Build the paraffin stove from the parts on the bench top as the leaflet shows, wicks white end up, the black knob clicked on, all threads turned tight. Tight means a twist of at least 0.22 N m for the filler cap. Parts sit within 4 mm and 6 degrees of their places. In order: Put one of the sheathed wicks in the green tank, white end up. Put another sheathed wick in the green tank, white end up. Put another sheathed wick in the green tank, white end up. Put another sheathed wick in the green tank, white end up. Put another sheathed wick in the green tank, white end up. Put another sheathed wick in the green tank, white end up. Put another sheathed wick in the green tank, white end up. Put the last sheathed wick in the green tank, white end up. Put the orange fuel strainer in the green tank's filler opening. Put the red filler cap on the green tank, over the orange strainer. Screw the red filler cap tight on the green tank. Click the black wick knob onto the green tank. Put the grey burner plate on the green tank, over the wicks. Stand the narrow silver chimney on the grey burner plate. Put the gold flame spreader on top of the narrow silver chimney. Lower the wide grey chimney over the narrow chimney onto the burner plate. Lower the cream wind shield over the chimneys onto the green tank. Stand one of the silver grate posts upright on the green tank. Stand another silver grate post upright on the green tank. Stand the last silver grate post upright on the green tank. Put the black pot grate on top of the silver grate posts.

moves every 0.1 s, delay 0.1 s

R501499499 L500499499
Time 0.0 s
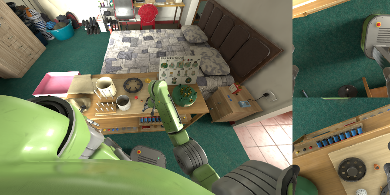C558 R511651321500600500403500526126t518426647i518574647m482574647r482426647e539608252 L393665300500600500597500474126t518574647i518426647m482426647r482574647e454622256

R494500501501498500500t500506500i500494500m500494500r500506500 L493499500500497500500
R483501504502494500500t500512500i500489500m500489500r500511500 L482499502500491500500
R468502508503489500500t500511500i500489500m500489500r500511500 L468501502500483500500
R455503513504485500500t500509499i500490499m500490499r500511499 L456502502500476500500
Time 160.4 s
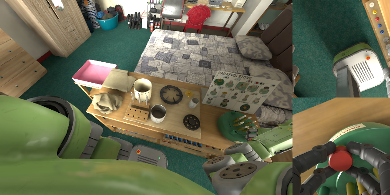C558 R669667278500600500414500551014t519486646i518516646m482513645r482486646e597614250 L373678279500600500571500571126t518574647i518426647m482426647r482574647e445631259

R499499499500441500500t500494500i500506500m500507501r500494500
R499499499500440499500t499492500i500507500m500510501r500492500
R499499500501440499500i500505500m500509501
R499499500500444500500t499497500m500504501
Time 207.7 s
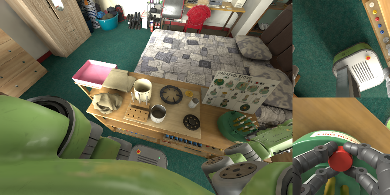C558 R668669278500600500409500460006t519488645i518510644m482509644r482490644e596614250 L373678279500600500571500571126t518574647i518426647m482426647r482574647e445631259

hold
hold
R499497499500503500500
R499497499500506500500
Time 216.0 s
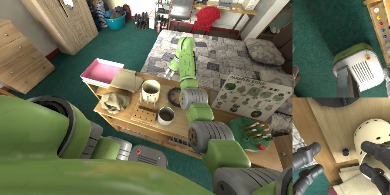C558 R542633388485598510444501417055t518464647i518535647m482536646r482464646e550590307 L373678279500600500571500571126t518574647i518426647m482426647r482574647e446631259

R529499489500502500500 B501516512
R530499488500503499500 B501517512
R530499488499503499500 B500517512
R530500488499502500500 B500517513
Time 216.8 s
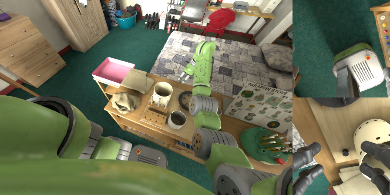C558 R567633380487598511438501421055t518464647i518535647m482536646r482464646e562596301 L373678279500600500571500571126t518574647i518426647m482426647r482574647e446631259

R528499487500503500500 B501516512
R527499487 B501516512
R526499488500502500500 B500515511
R525500489499502500500 B500514510
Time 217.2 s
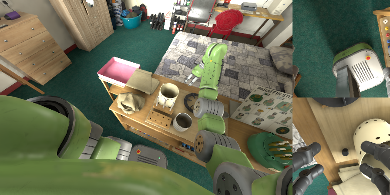C558 R580633374487598512436501423055t518464647i518535647m482536646r482464646e568598297 L373678279500600500571500571126t518574647i518426647m482426647r482574647e446631259

R523499488499502500500 B501513510
R522499489500502500500 B501512509
R519500490500502500500 B500511508
R517500491 B500510508
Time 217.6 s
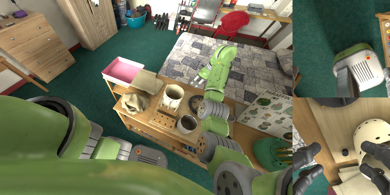C558 R590633370487598512433500426055t518464647i518535647m482536646r482464646e573598294 L373678279500600500571500571126t518574647i518426647m482426647r482574647e446631259

R515499491500501500500 B500509507
R513499492 B500508506
R511500494500501500500 B500506504
R508500495 B501505503
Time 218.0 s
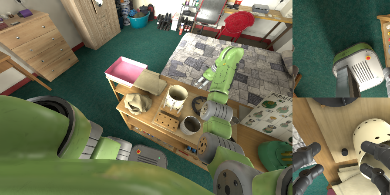C558 R596633367487598512432500426055t518464647i518535647m482536646r482464646e575598293 L373678279500600500571500571126t518574647i518426647m482426647r482574647e446631259

R506499496500501500500 B501503502
R504500497
R503499498 B500501501
R504499496
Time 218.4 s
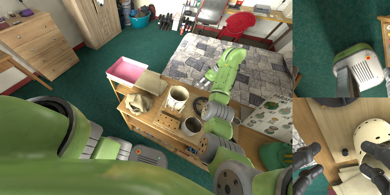C558 R598633366487598512431500427055t518464647i518535647m482536646r482464646e576598292 L373678279500600500571500571126t518574647i518426647m482426647r482574647e446631258

R505499495 B500502502
R506499494500501499500 B501504503
R508499493 B502506505
R510499492500501500500 B502507505
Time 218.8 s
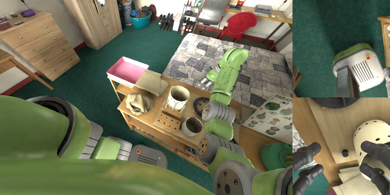C558 R600633365488599512431501428055t518464647i518535647m482536646r482464646e576598292 L373678279500600500571500571126t518574647i518426647m482426647r482574647e445631259

R512500491 B502508506
R515499489500502500500 B502509507
R517499487 B503510508
R519499485500502500500 B503512509
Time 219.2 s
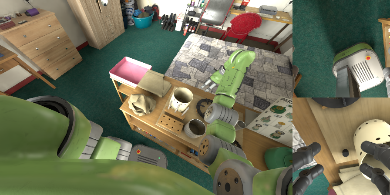C558 R605633361488598512430500429055t518464647i518535647m482536646r482464646e579599289 L373678279500600500571500571126t518574647i518426647m482426647r482574647e445631259

R520500484500502500500 B503513510
R520499484500502500500 B503513511
R521499483500502500500 B504514511
R524499481500502500500 B504515511
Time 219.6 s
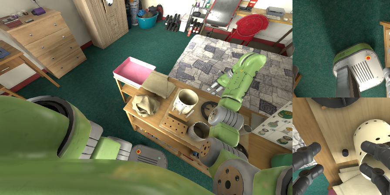C558 R615633354488598513427500431055t518464647i518535647m482536646r482464646e583599285 L373678279500600500571500571126t518574647i518426647m482426647r482574647e446631259

R525500481500502500500 B504516512
R524499480500503500500 B504516513
R524499479 B504516513
R525499478500502499500 B504516512
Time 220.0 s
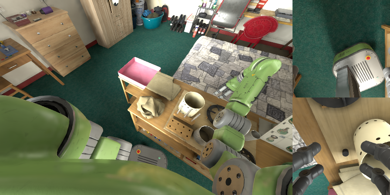C558 R625633346488598514425500434055t518464647i518535647m482536646r482464646e588599281 L373678279500600500571500571126t518574647i518426647m482426647r482574647e446631259

R525499478499503500500 B504517512
R524499478500503500500 B505517513
R524499479500503500500 B505516513
R523500479 B504516513
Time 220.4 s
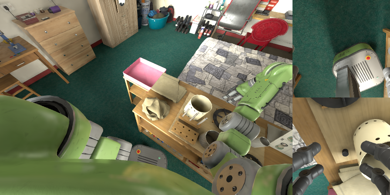C558 R636633337489598514423501437055t518464647i518535647m482536646r482464646e593598277 L373678279500600500571500571126t518574647i518426647m482426647r482574647e446631259

R523500479500502499500 B503516512
R522499478500503499500 B504515511
R519498479 B504514511
R519499481500502500500 B504513511
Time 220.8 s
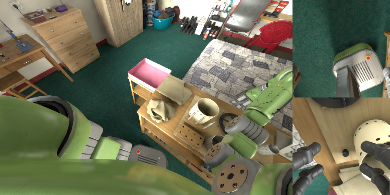C558 R646633329490598514420501440055t518464647i518535647m482536646r482464646e597598272 L373678279500600500571500571126t518574647i518426647m482426647r482574647e446631259

R518500483500502500500 B503513510
R517499484500502500500 B503512509
R515499484 B503511508
R512499485500502500500 B503509507
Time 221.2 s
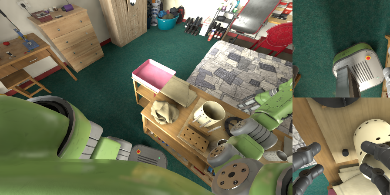C558 R653633322490598515419500442055t518464647i518535647m482536646r482464646e600596270 L373678279500600500571500571126t518574647i518426647m482426647r482574647e445631259

R511499487 B502508506
R510499489 B501507506
R508500491500501499500 B501506505
R505500493 B501504504
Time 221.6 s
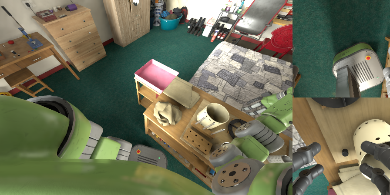C558 R658633317490598515418500443055t518464647i518535647m482536646r482464646e603595267 L373678279500600500571500571126t518574647i518426647m482426647r482574647e445631259

R503499495 B501503502
hold
hold
hold
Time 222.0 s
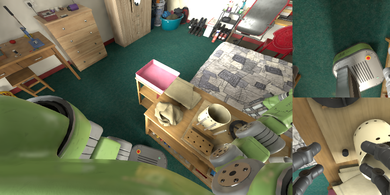C558 R660633316491598515417501444055t518464647i518535647m482536646r482464646e604595267 L373678279500600500571500571126t518574647i518426647m482426647r482574647e445631259

hold
hold
hold
R498499500500501500500t500501500i500499500
R497500502499506500500t500505500i500495500m500495500r500505500
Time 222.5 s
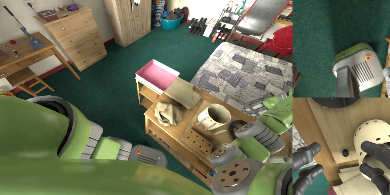C558 R660633316491598515417501444055t518464647i518535647m482536646r482464646e603595267 L373678279500600500571500571126t518574647i518426647m482426647r482574647e445631259

R495501505498512501500
R492503510498520501500t500501500i500499500m500499500r500501500
R489503514497526502500t500506499i500491499m500492499r500508499
R488504516496530502500t500501500i500499500m500499500r500501500
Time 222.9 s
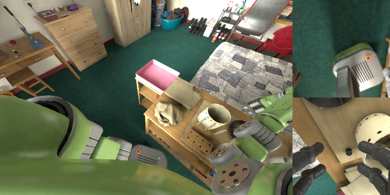C558 R658634318492599514409499459047t518468647i518532647m482532647r482468646e602597268 L373678279500600500571500571126t518574647i518426647m482426647r482574647e445631259

R488504516496532502500t500505499i500493499m500493499r500507499
R487505516496533502500t500498500i500503500m500502500r500498500
R487505517495533502500
R487504517495534503500m500503501r500497501
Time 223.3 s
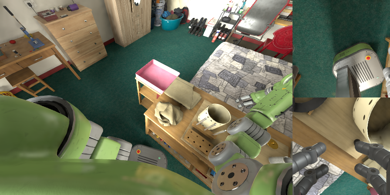C558 R654636324495599511400495498039t518472646i518527646m482528646r482472646e600600273 L373678279500600500571500571126t518574647i518426647m482426647r482574647e445631259

R488504517496534502500
R488505517496533502500
R488505516496533502500
R488504516496534502500
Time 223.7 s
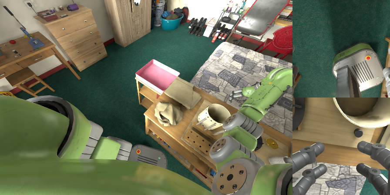C558 R648639333496600506415493552045t518469646i518531646m482531647r482469647e598601279 L373678279500600500571500571126t518574647i518426647m482426647r482574647e445631259

R487504517496534502500
R487504517496533502500
R488505516496532502500
R489504514497530502500
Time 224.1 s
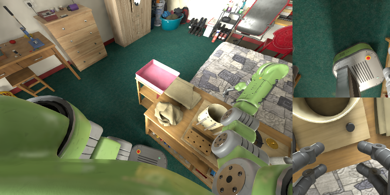C558 R643641340494600501450496587045t518469646i518531646m482531647r482469647e596599284 L373678279500600500571500571126t518574647i518426647m482426647r482574647e445631259

R491503512497526502500
R493502509498519501500
R495501505499512501500
R497500502500506500500
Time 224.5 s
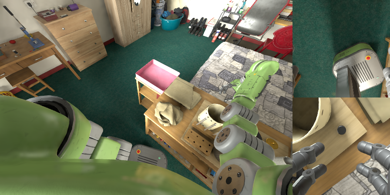C558 R639643346492600499486500599045t518469646i518531646m482531647r482469647e596596288 L373678279500600500571500571126t518574647i518426647m482426647r482574647e445631259

hold
hold
hold
hold
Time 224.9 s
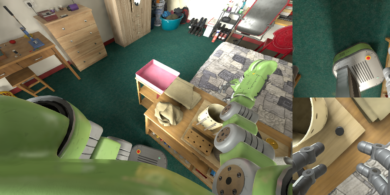C558 R639643347492600499491500600045t518469646i518531646m482531647r482469647e595596289 L373678279500600500571500571126t518574647i518426647m482426647r482574647e445631259

R500500498
R500504498e501504500 L500505499e500505500
R499512499e501511501 L500513499e500513500
R499520499e500518501 L499520499e500519500
R499524499e500521500 L499525500e501522500
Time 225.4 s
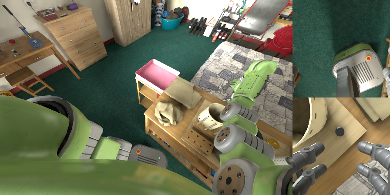C558 R639644347492600499491500600045t518469646i518531646m482531647r482469647e595596289 L373679279500600500571500571126t518574647i518426647m482426647r482574647e445631259

R500523499e500521500 L500524500e501521500
R500521499e501520500 L500522499e501521500
R500519499e501520501 L500520499e500521500
R499515499e501519501 L500516499e500520500
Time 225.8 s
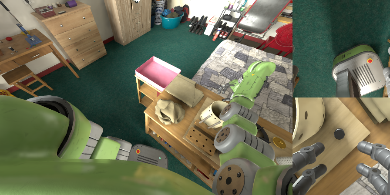C558 R639645347492600499491500600045t518469646i518531646m482531647r482469647e595596289 L373680279500600500571500571126t518574647i518426647m482426647r482574647e445632259

R499507499e501513501 L500509499e499514500
hold
hold
hold
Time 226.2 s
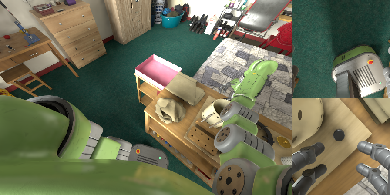C558 R639643347492600499491500600045t518469646i518531646m482531647r482469647e595596289 L373678279500600500570500571126t518574647i518426647m482426647r482574647e445631259

hold
R501511498500501501500
R503522498
R502529498
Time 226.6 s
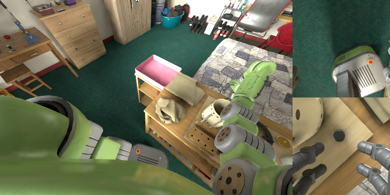C558 R639645347491600499492500600045t518469646i518531646m482531647r482469647e596596289 L373678279500600500571500571126t518574647i518426647m482426647r482574647e445631259

R500531498
R499532499
R499531499
R499525499
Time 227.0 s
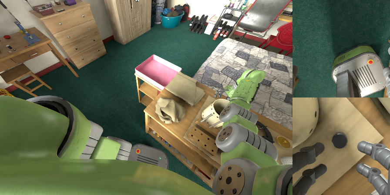C558 R639658346490600499492501600045t518469646i518531646m482531647r482469647e595598288 L373678279500600500571500571126t518574647i518426647m482426647r482574647e445631259

R499519499
R500515500
R500513499
R499507499
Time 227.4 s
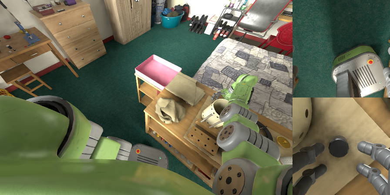C558 R639668346491600499492500600045t518469646i518531646m482531647r482469647e596597288 L373678279500600500571500571126t518574647i518426647m482426647r482574647e445631259

hold
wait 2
Rt500504501i500496501m500495500r500505500
hold
Rt500505500i500495500m500495500
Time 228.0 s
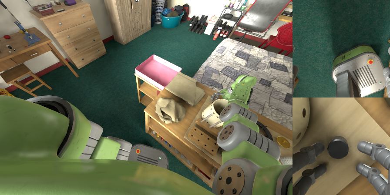C558 R640669347491600499492500600045t518469646i518531646m482530647r482469647e596597288 L373678279500600500571500571126t518574647i518426647m482426647r482574647e445631259

Rt500506500i500494500m500494500r500506500
Rt500506500i500494500m500495500
Rt500505500i500495500m500494500
Rt500506500i500494500m500494500r500506500
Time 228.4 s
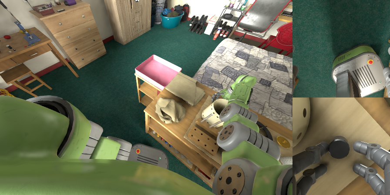C558 R640669347491600499492500600030t518477647i518524647m482524647r482470647e596597289 L373678279500600500571500571126t518574647i518426647m482426647r482574647e445631259

Rt500506500i500494500m500494500
Rt500501500i500499500m500494500
Rm500494500r500507499
Rm500494500
